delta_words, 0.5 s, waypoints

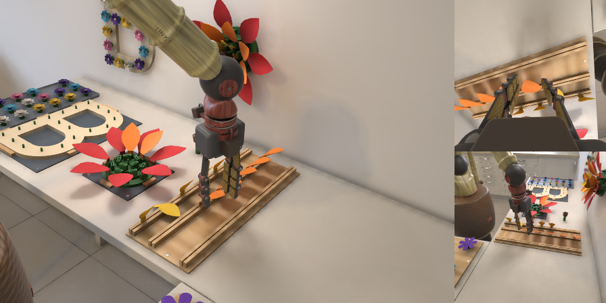R 14 570 783, 2 100 10, -79 8 -60, 53. Base. Camera 647, 3 51 86, 100 -6 0

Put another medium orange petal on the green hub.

R left 3 down 11 away 3 ccw 1 close 19 B500500500
